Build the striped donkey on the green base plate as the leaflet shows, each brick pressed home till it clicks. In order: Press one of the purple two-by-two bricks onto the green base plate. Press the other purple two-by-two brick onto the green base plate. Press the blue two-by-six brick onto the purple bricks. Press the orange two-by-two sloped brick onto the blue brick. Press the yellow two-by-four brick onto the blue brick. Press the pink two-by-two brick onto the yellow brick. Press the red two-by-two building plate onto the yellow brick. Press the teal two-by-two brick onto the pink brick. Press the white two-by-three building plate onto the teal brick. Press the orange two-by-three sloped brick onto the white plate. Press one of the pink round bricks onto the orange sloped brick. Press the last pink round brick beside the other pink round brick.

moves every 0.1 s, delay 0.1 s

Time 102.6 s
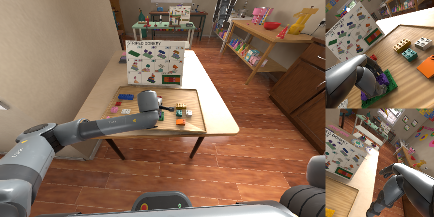C547 R552517380500600500526500596096t517487622i529606623m506607625r482607621e590511292 L492615347501600503490503401031t516477623i526430625m506430624r486457556e404579289

Lt500504500i500497500
Lt500504500
Lr500500501
L500498500t501500500r500501505
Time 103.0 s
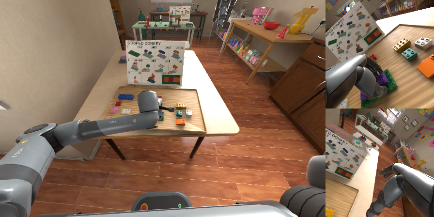C547 R552517380500600500526500596096t517487622i529606623m506607625r482607621e590511292 L492615347501600503490503400038t516481623i526427625m506427624r486457556e404579289

L498490501i500499500m500499500
L494482503r500501505
L482480512r500501505
L468482523r500501505
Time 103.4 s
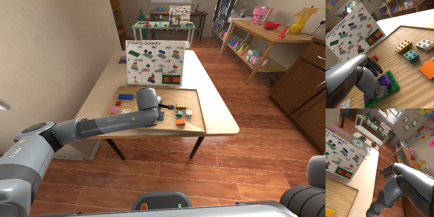C547 R552517380500600500526500596096t517487622i529606623m506607625r482607621e590511292 L490610349501600503490503401039t517481623i526426625m506426624r487458562e402576289

L459488529499499500500r500501504e478484490
L455495531
L454497533500499500500
L454497532499499501500
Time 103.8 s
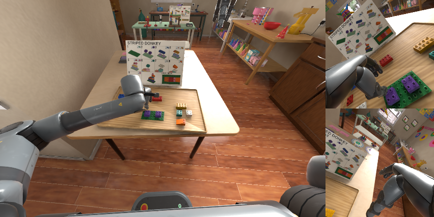C547 R552517380500600500526500596096t517487622i529606623m506607625r482607621e590511292 L475606360501600502491502400039t517481623i526426625m506426624r487459566e395571286

L454497532499498501500
L454497532
L455498531500499500500
L456497530500499501500e496490499
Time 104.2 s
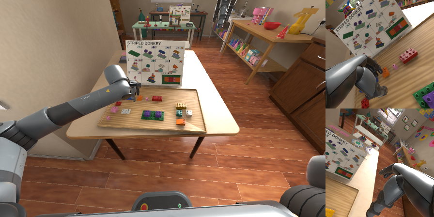C547 R552517380500600500526500596096t517487622i529606623m506607625r482607621e590511292 L455605374501600500493500400039t517481623i526426625m506426624r487460566e391568283

L463500526e499492502
L470502521e500496501
L480507514
L490509507
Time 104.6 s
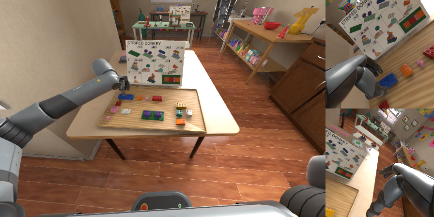C547 R552517380500600500526500596096t517487622i529606623m506607625r482607621e590511292 L437605386500600500494500400039t517481623i526426625m506426624r487460566e390565283

hold
L500502500
hold
hold
